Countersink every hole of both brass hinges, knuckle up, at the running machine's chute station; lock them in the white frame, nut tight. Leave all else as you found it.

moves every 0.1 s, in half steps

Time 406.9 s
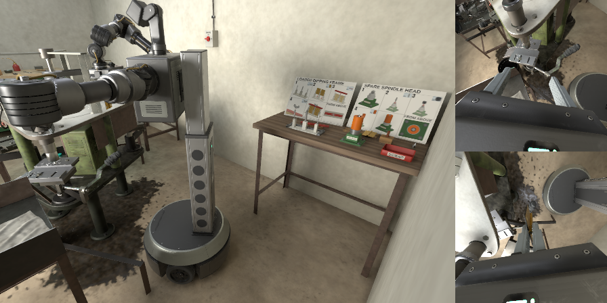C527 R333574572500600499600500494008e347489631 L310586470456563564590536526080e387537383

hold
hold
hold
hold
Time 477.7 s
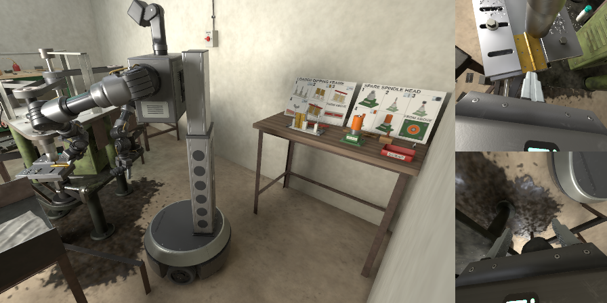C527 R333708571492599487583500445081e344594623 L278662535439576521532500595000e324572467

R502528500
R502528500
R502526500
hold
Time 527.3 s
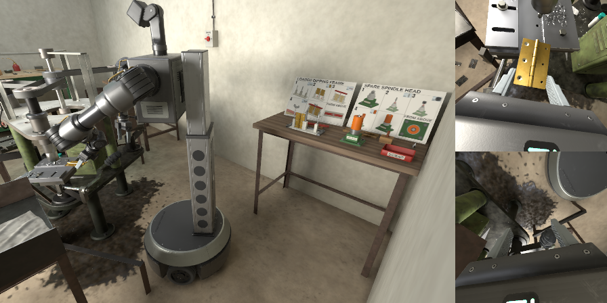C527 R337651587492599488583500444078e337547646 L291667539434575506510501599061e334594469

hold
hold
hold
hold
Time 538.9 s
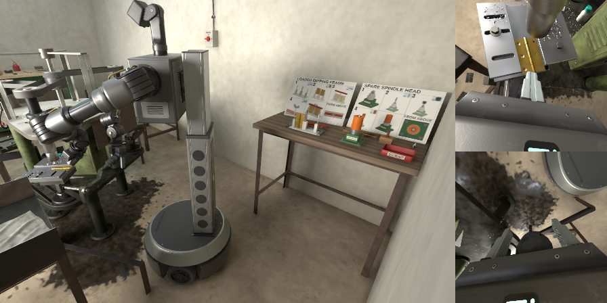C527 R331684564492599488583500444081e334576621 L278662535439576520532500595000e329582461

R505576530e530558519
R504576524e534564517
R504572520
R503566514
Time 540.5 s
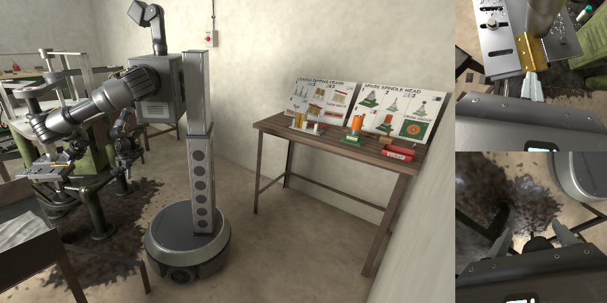C527 R332708571492599487583500444081e344594623 L278662535439576520532500595000e329582461

R500528500
hold
hold
hold
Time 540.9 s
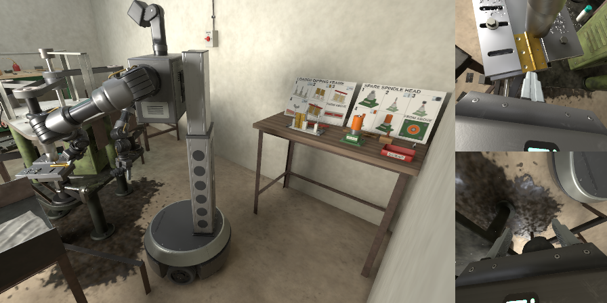C527 R332709571492599487583499444081e344595623 L278662535439576520532500595000e329582461

R500518500
hold
hold
hold
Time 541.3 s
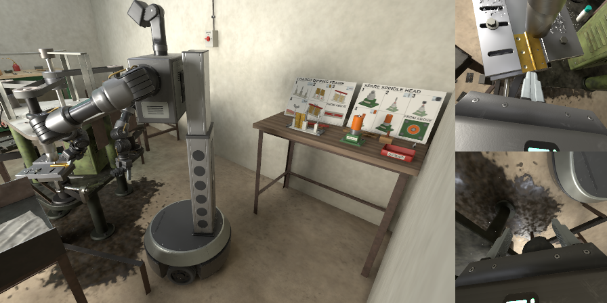C527 R332709571492599487583499444081e344595623 L278662535439576520532500595000e329582461

hold
hold
hold
R500510500
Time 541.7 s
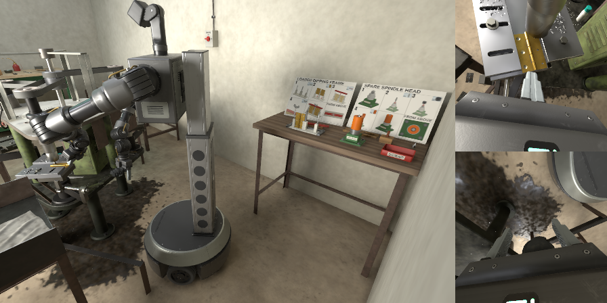C527 R332709571492599487583499444081e344595623 L278662535439576520532500595000e329582461

R500500500
R500486498
R499470494
R499450490
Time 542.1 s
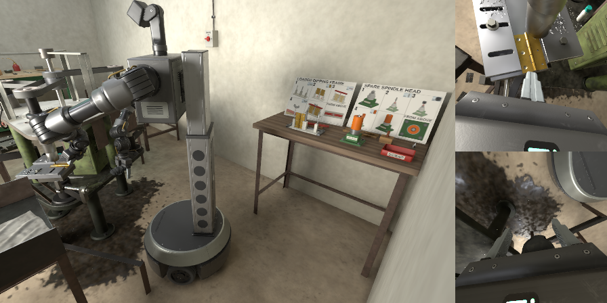C527 R332705571492599487583500444081e343593624 L278662535439576520532500595000e329582461

R497436486
R496430480
R496432476 L498504500
R496436474 L494520501
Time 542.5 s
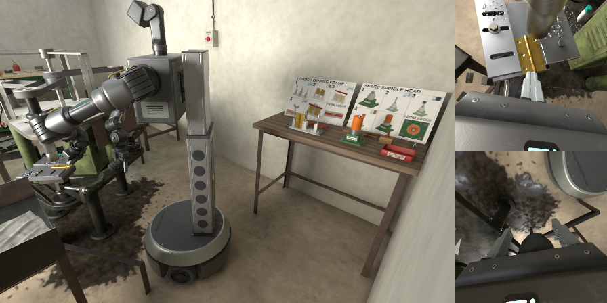C527 R332690567492599487583500444081e339585626 L278662535439576520532500595000e329582461

R496444474e478464482 L488534501
R496456476e482470480 L478532500
R496468480e486476481 L468518499
R496478484 L460510498
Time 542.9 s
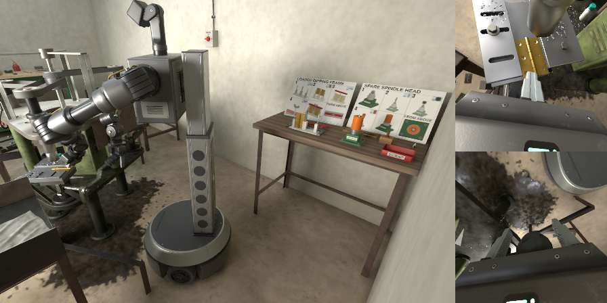C527 R331679562492599488583500444081e335578623 L274667535439576520532500595000e329584464

R497486488 L460512500
R497490490 L470514499
L484516498
L494518499
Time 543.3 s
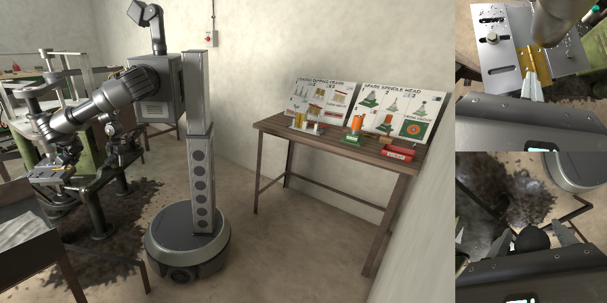C527 R330677561492599488583500444081e335576622 L268670534439577520532500595000e329584467

L498518500
L500512500
L498506498
L488508499
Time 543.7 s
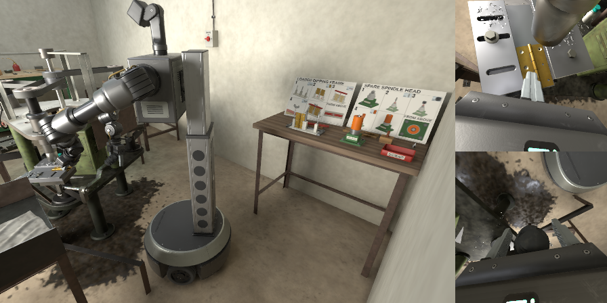C527 R331677561492599488583500444081e335576622 L267672535439576521532500595000e330585468

L476508498
L468508497
L464506497
L464506497
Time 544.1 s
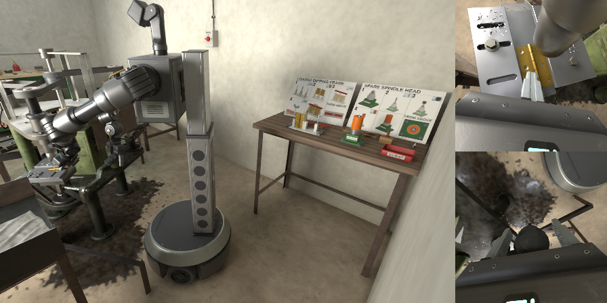C527 R331677561492599488583500444081e335576622 L262672535439576521532500595000e330585471

L470506497
L480506498
hold
hold
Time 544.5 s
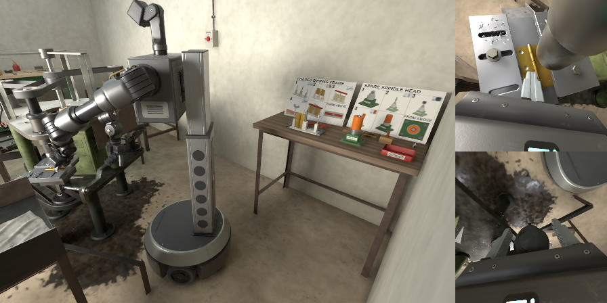C527 R331677561492599488583500444081e335576622 L258672534439576520532500595000e330585474

hold
hold
hold
hold
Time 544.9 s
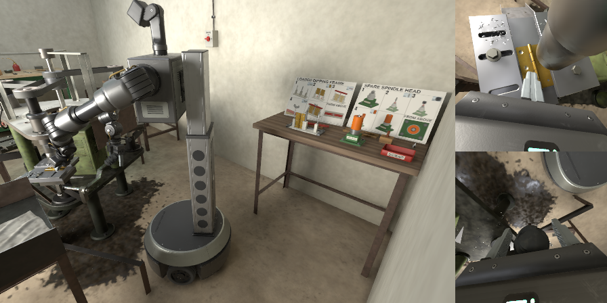C527 R331677561492599488583500444081e335576622 L258672534439576520532500595000e330585474

hold
hold
hold
hold
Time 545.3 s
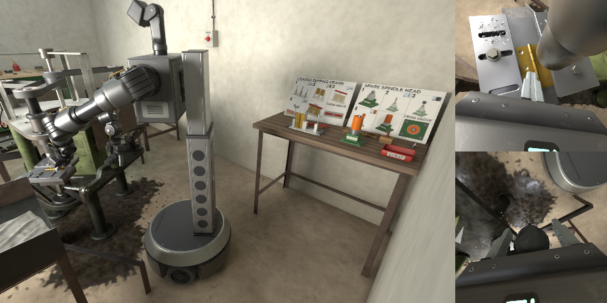C527 R331677561492599488583500444081e335576622 L258672534439576520532500595000e330585474

hold
hold
hold
hold
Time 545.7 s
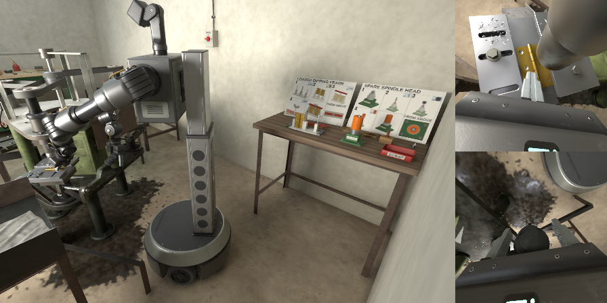C527 R331677561492599488583500444081e335576622 L258672534439576520532500595000e330585474

L500496500
L502484500
L518482500
L538484502
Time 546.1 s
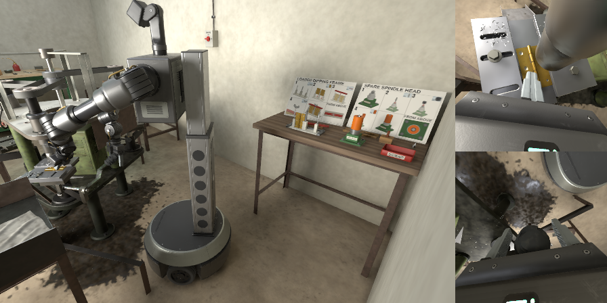C527 R330678561492599488583500444081e335576622 L259670534439576520532500595000e329584472

L563490504
L573488503
L572492501
L560490502
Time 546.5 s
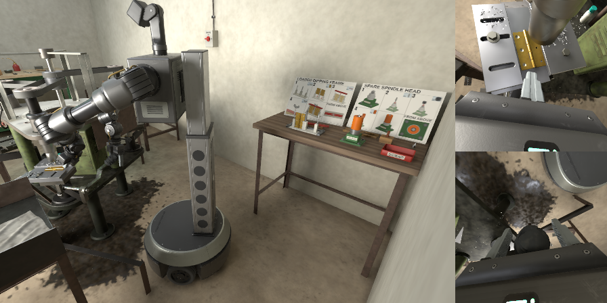C527 R330677561492599488583500444081e335576622 L270668535439576520532500595000e329584464

L540478500
L522466502
L508472499
hold
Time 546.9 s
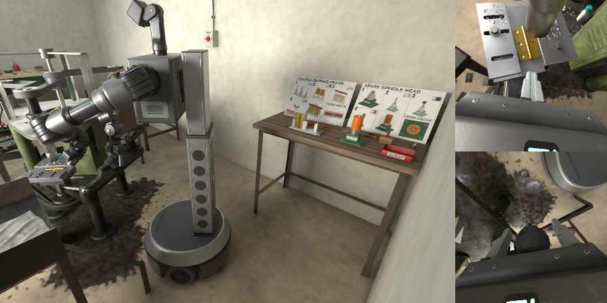C527 R330677561492599488583500444081e335576622 L278662535439576520532500595000e329582461

L500498500
hold
hold
hold
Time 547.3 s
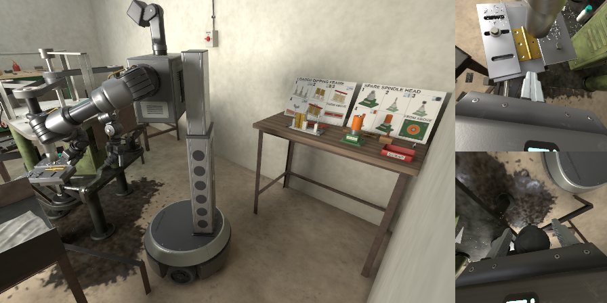C527 R330677561492599488583500444081e335576622 L278662535439577520532500595000e329582461

hold
hold
hold
hold
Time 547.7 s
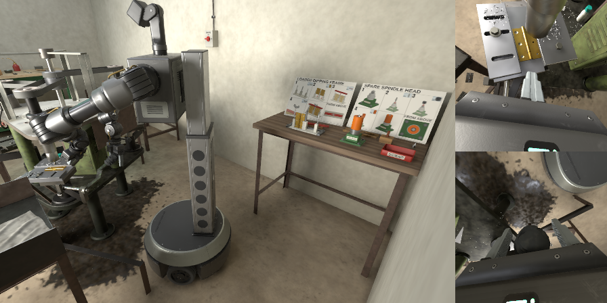C527 R330677561492599488583500444081e335576622 L278662535439577520532500595000e329582461

hold
hold
hold
hold
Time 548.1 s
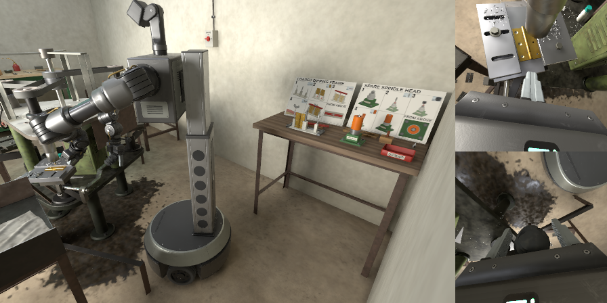C527 R330677561492599488583500444081e335576622 L278662535439577520532500595000e329582461

hold
hold
R501512508
R504526516
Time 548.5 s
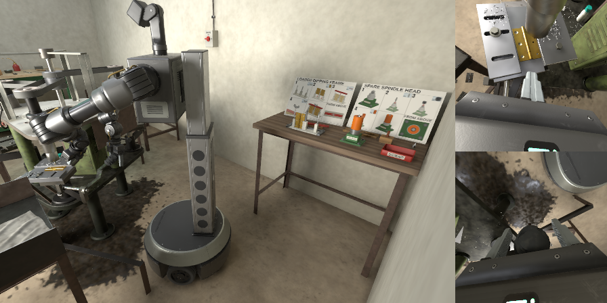C527 R330678561492599488583500444081e335577622 L278662535439577520532500595000e329582461

R506544524
R507560531
R509574533
R507578531e523544512
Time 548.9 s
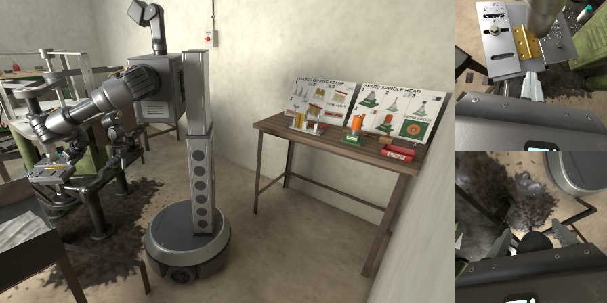C527 R331687566492599489583500444081e338582625 L278662535439576520532500595000e329582461

R506576525e522542504
R504572520e522540500
R503566514e522540496
R503558510e517536492
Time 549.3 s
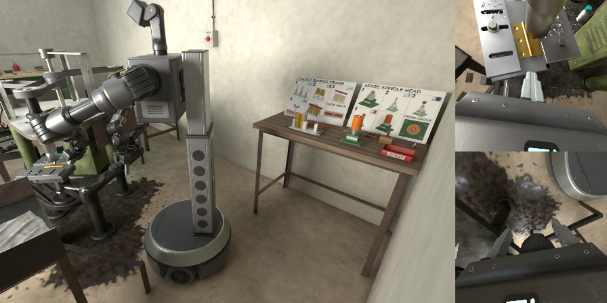C527 R332699570492599488583500444081e342589625 L278662535439576520532500595000e329582461

R503546506
R502530502
R502522502
R502520500
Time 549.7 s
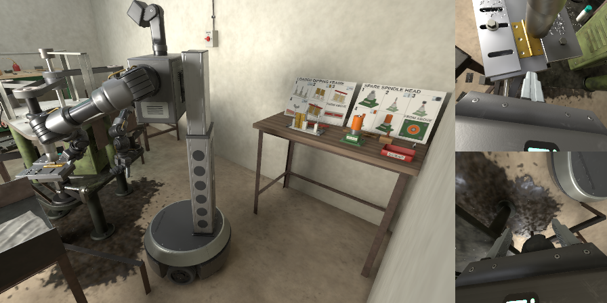C527 R332705570492599488583500444081e343593624 L278662535439576520532500595000e329582461

R502522500
R502522500
R502522500
R502524500
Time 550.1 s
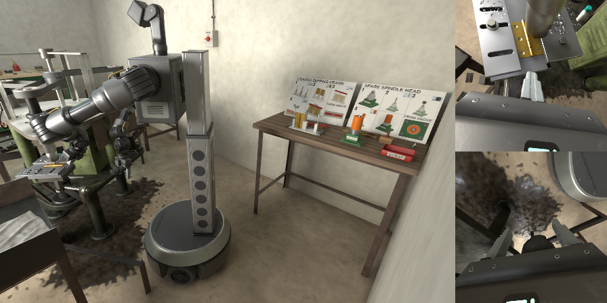C527 R332706571492599488583500444081e344594624 L278662535439576520532500595000e329582461

R502526500
R502526500
R502528500
R502528500
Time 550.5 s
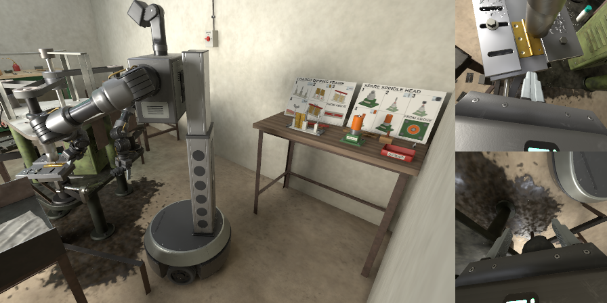C527 R332708571492599487583500444081e345595624 L278662535439576520532500595000e329582461

R502526500
hold
hold
hold
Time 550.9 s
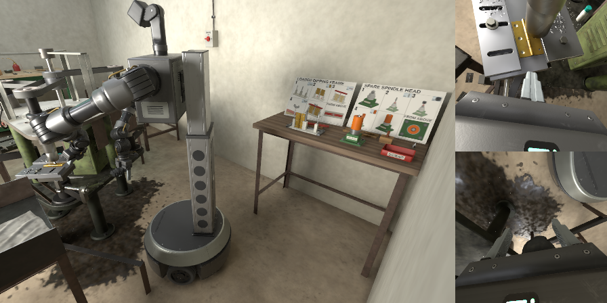C527 R332709571492599487583500444081e345596623 L278662535439576520532500595000e329582461

hold
hold
hold
hold
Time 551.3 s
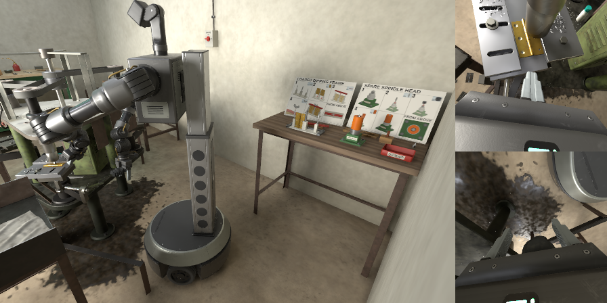C527 R332709571492599487583500444081e345596623 L278662535439576520532500595000e329582461

R502510500
R502500500
R502486498
R502472496e488480501
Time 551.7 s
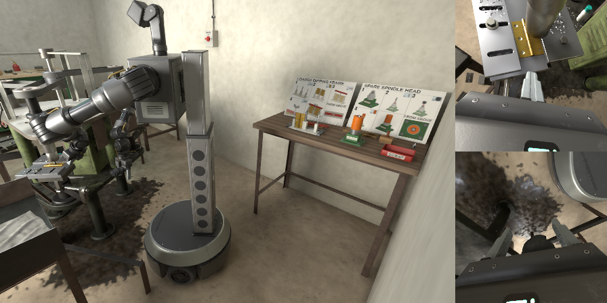C527 R332707571492599487583500444081e345595624 L278662535439576520532500595000e329582461

R499450490e480466504
R499436486e476458504
R498428480e476456502
R498432478 L498504500
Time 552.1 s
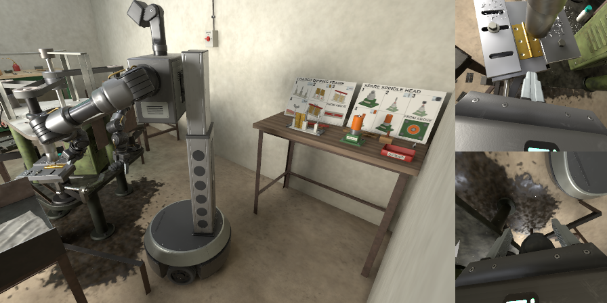C527 R332696569492599487583500444081e340586626 L278662535439576520532500595000e329582461

R498438476 L494520501
R496444474 L488534501
R496456478 L474530501
R496468480 L460516500
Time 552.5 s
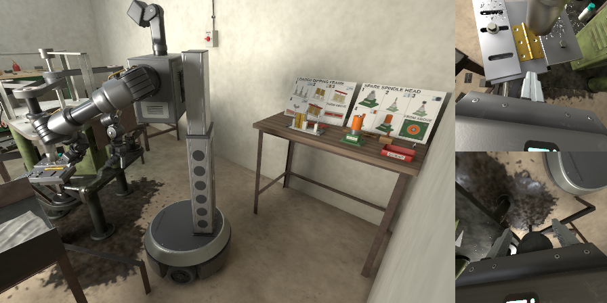C527 R331681563492599488583500444081e336579624 L276667535439577520532500595000e330584463

R499478486 L441510498
R499486488 L436508498
R499492492 L448512499
L470516499
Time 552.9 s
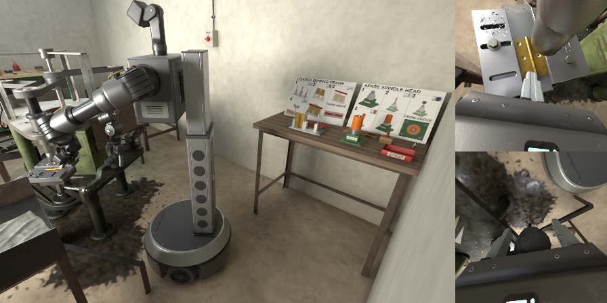C527 R330678561492599488583500444081e335577622 L264669535439577520532500595000e329584468

L488520499
L494520499
L498514500
R500500500 L498508500
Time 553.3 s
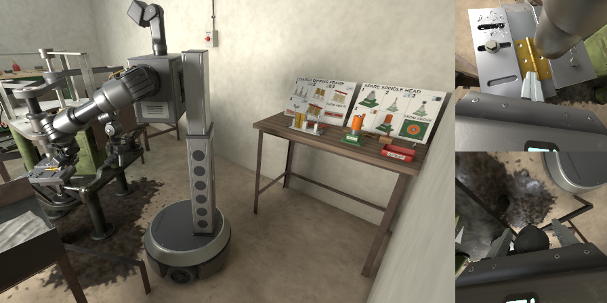C527 R331677561492599488583500444081e335577622 L262672535439576521532500595000e330586471

L488508497
L475508494
L465508491
L465508491
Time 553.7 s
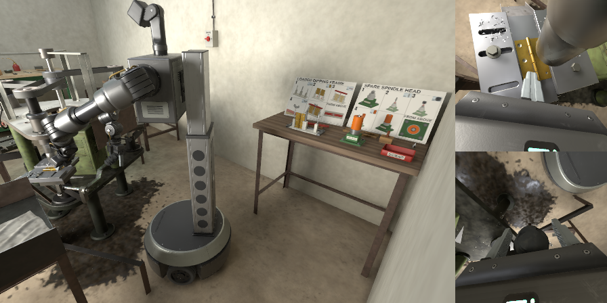C527 R331677561492599488583500444081e335577622 L259672534439576521532500595000e330586473

L465508489
L469508491
L481508492
hold
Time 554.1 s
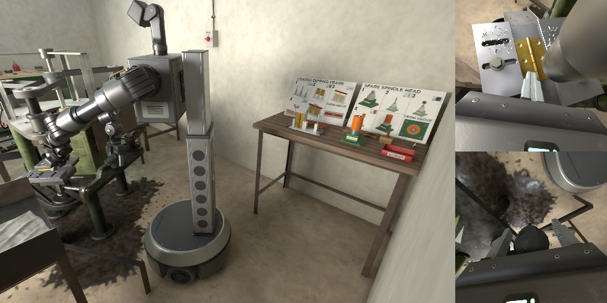C527 R331677561492599488583500444081e335577622 L253672533439576521532500595000e330585476

hold
hold
hold
hold
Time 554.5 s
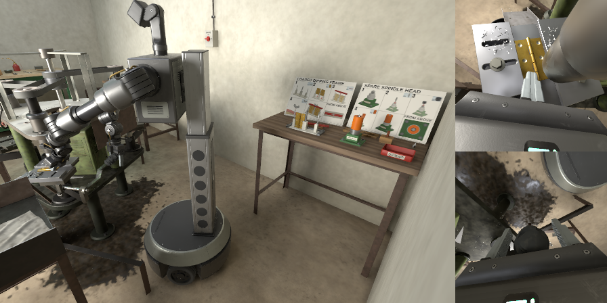C527 R331677561492599488583500444081e335577622 L253672533439576521532500595000e330585476

hold
hold
hold
hold
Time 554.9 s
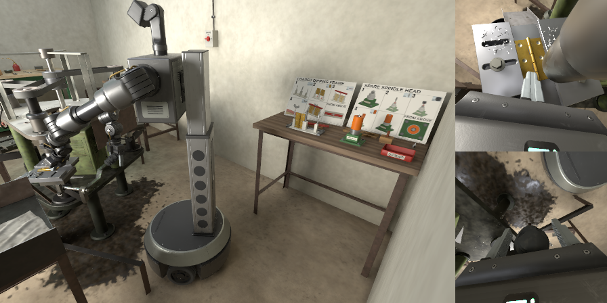C527 R331677561492599488583500444081e335577622 L253672533439576521532500595000e330585476

hold
hold
hold
hold
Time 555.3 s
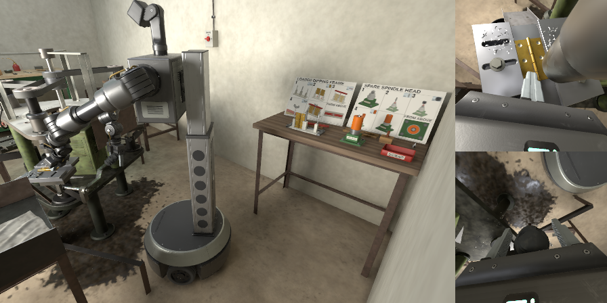C527 R331677561492599488583500444081e335577622 L253672533439576521532500595000e330585476

L498496496
L502486498
L522482502
L553486505e494486462
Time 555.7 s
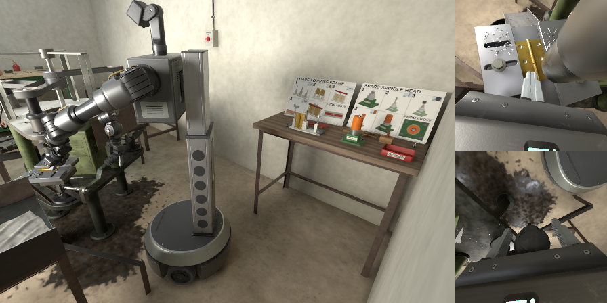C527 R330678561492599488583500444081e335577622 L254670533439576520532500595000e329584474

L579488506
L591488509
L591492509
L577490509
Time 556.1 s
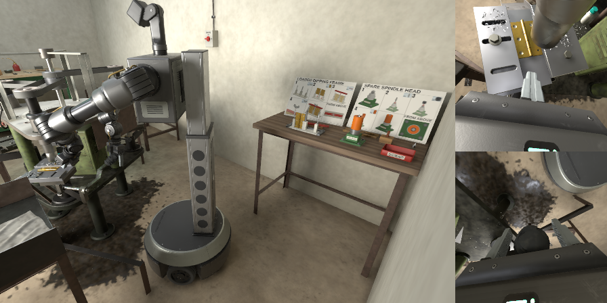C527 R330677561492599488583500444081e335577622 L271668534439576520532500595000e329583465

L551478505
L528466501
L508472499
L502488500
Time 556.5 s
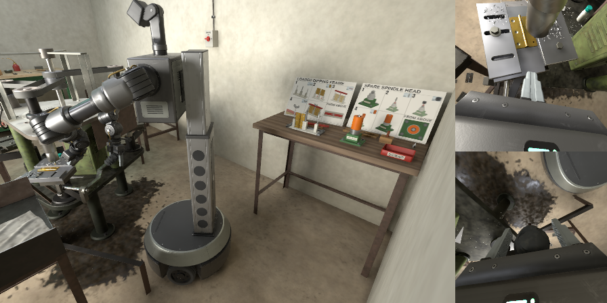C527 R330677561492599488583500444081e335577622 L278662535439576520532500595000e329582461

hold
hold
hold
hold
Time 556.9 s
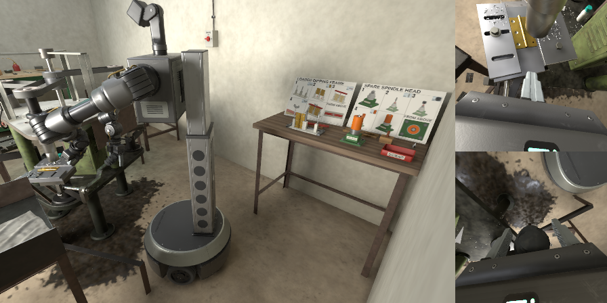C527 R330677561492599488583500444081e335577622 L278662535439576520532500595000e329582461

hold
hold
hold
hold
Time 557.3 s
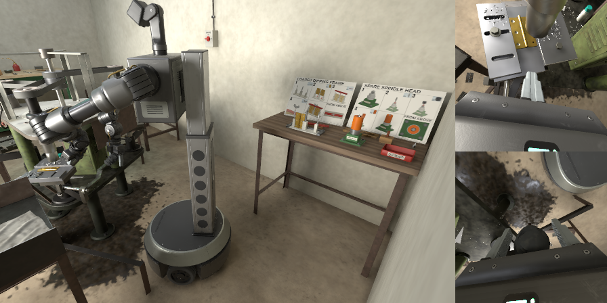C527 R330677561492599488583500444081e335577622 L278662535439577520532500595000e329582461

hold
hold
hold
hold
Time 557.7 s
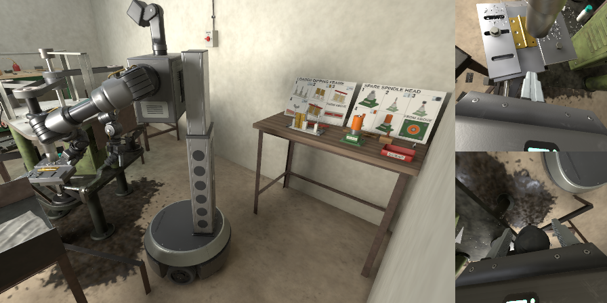C527 R330677561492599488583500444081e335577622 L278662535439577520532500595000e329582461

hold
R501512506
R503526514e505510508
R506542524
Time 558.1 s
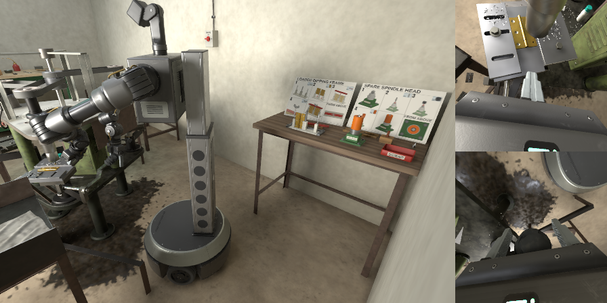C527 R330679561492599488583500444081e336578623 L278662535439576520532500595000e329582461

R507560533
R507574535
R507576531
R504574526
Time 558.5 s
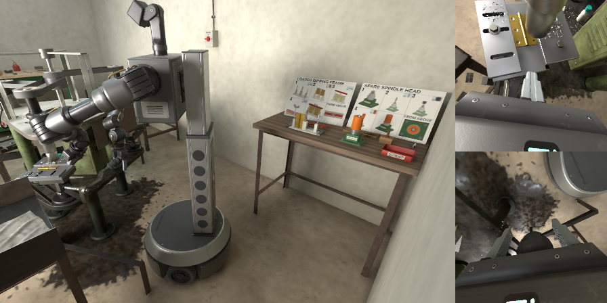C527 R332690567492599489583500444081e339585625 L278662535439576520532500595000e329582461

R504572520e522540500
R504566516e519536492
R501558510e517532490
R501544506e513526493
